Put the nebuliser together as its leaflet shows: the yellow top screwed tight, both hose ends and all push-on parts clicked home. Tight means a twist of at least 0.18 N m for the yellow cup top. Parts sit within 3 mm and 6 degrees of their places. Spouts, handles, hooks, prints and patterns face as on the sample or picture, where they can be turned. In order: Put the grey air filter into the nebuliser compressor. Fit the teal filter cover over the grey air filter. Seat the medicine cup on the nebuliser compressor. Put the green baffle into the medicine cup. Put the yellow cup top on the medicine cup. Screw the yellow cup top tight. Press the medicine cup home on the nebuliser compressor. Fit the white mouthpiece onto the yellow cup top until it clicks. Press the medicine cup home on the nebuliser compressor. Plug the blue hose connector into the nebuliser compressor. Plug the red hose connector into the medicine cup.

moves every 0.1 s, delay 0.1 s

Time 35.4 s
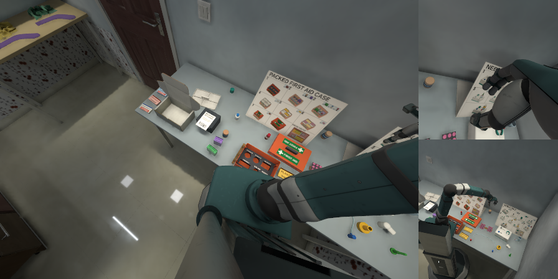C567 R672619304499600499592502540048t515515625i524578625m506578625e574529258

R461500541500489501500
R460500542501488500500
R460500542501488500500
R460499542501488500500
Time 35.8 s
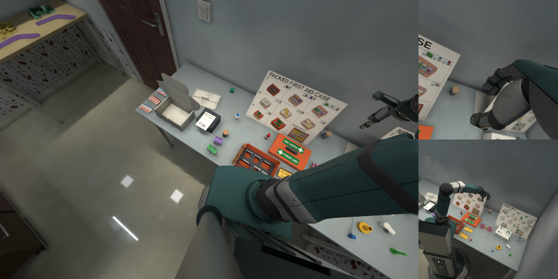C567 R656619320499600498584502555048t515515625i524578625m506578625e567528259

R460500541501488500500
R460500541501488500500
R460500542500488500500
R460500542500487500500
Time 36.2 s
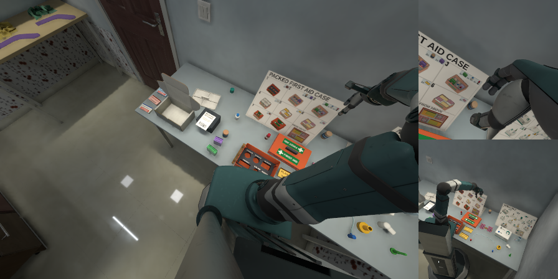C567 R639618337500600499572501569048t515515625i524578625m506578625e563527260

R460500542501488500500
R459500541501488500500
R459500541501488500500
R460501541501489501500
